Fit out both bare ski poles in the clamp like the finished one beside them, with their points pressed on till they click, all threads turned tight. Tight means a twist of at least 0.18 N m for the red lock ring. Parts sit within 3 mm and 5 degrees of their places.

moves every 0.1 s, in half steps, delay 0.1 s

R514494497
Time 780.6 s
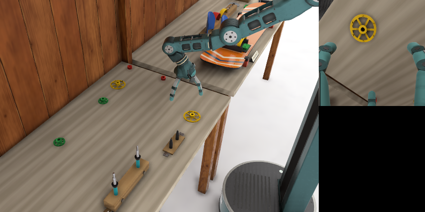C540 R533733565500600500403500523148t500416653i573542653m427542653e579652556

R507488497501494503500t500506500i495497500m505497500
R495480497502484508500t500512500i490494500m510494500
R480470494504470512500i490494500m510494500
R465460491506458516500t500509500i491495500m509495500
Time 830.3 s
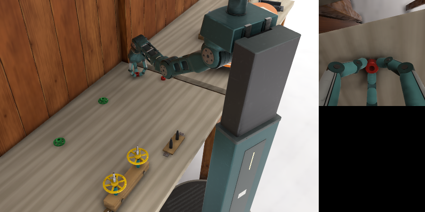C540 R474759640500600500531500405022t500481652i516509652m483510652e518704570

R500496500
R500488500e500490500
R500476500e500476500
R500462500e500464500
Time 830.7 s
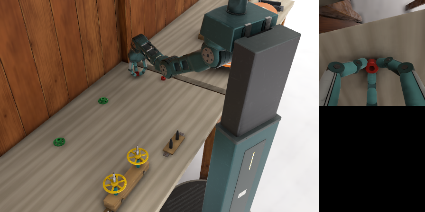C540 R474757640500600500531500405022t500481652i516509652m483510652e518704570

R500452500e500460500
R500450500e500458500
R500454500e500458500
R500460500e500458500
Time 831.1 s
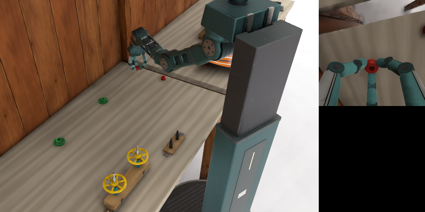C540 R474747640500600500531500405022t500481652i516509652m483510652e518695570

R500460500e500458500
R500458500e500458500
R500460500e500460500
R500460500e500462500
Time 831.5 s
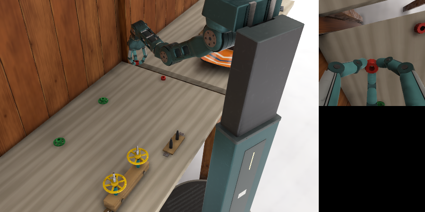C540 R474738640500600500531500405022t500481652i516509652m483510652e518687570

R500462500e501462498
R500462500e501460498
R500460500e501460498
R500462500e501462498
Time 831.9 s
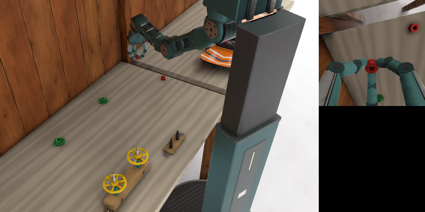C540 R474730640500600500531500405022t500481652i516509652m483510652e518678570

R500462500e500462500
R500464500e501462498
R500466500e501462498
R500472500e501462498
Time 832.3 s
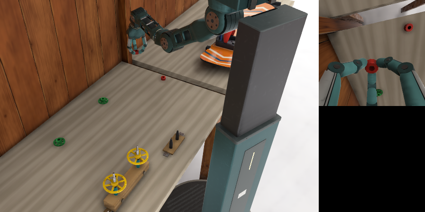C540 R474722640500600500531500405022t500481652i516509652m483510652e518670570

R501482498e501472498
hold
R500500500
hold
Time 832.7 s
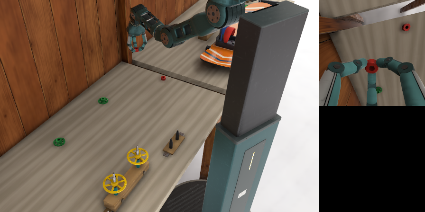C540 R474719639500600500531500405022t500481652i516509652m483510652e518664570

hold
hold
R499498473500496500500
R498496441500492500500
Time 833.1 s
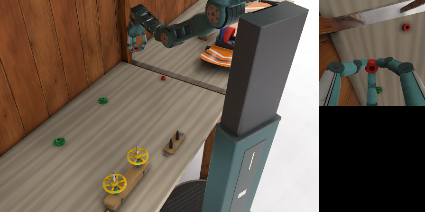C540 R474719639500600500531500405022t500481652i516509652m483510652e518664570

R495496406500486500500
R494494383500482500500
R495496370500478500500
R496496365498474499500
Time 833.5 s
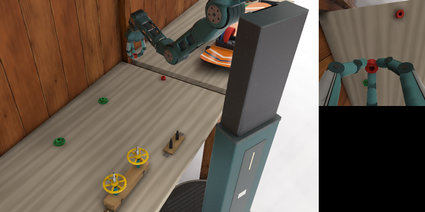C540 R473718619500600501541501409022t500481652i516509652m483510652e522677557

R494498364498472499500
R493498366498470499500
R493498366497468501500
R495496367497468501500
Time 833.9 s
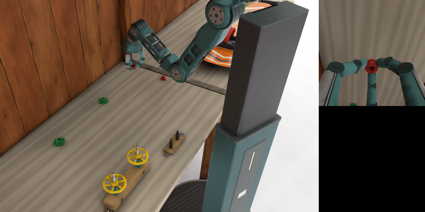C540 R472717590500600501559501420022t500481652i516509652m483510652e528688540

R494496364498468499500
R493496366498466499500
R493498366498464499500
R492498367498464499500
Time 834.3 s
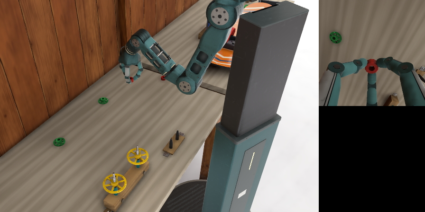C540 R471716561500600501577501436022t500481652i516509652m483510652e535693527

R492496367497464501500
R493496366497462501500
R493496366498460499500
R491494365498460499500
